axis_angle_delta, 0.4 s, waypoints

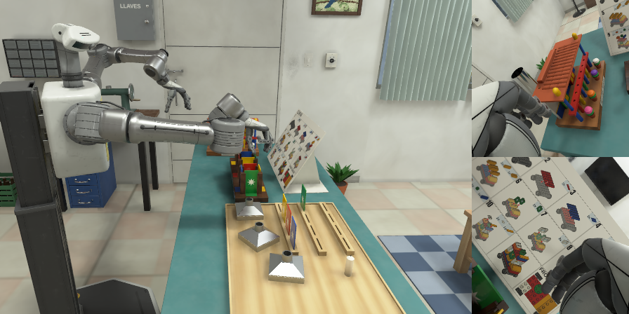R 722 -116 167, 6 -21 -98, 99 -14 9, 37, tips 14 24 134, 25 77 136, 7 78 136, -11 44 71. L 512 333 265, 0 0 -100, -97 -26 0, 104, tips 9 10 133, 25 -112 135, 6 -113 135, -11 -113 131. Base. Camera 37 -1272 649, 42 84 -36, 90 -44 1

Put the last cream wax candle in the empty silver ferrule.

right position: -1.2 -10.4 -0.5; rotation: 0.46 -0.52 -0.72 3.7; gripper: 3.3; thumb: 0.0 0.2 0.0; index: 0.0 -0.2 0.0; middle: 0.0 -0.2 -0.1; ring: 0.0 -0.1 0.0
left position: 0.0 0.0 0.0; rotation: 0.95 -0.27 0.16 0.1
base: 0.0 0.0 0.0
